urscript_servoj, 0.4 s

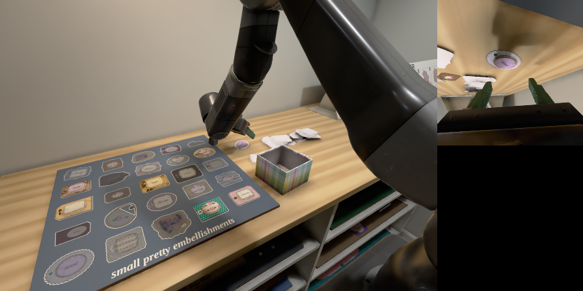R joints -7 60 84 -73 51 -47, 684 -112 45, 26 -71 -65, 94 35 -1, 72. Torso joints 461. Base. Camera 84 320 403, 77 -41 -49, -48 -88 -1
servoj([-0.1177, 1.0498, 1.4746, -1.2656, 0.8853, -0.8229])
rq_move(87)
set_torso([0.461])
set_base([0.000, 0.000, 0.0000])

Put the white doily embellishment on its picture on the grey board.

servoj([-0.0361, 0.9770, 1.3025, -0.4447, 0.7763, -1.7091])
rq_move(101)
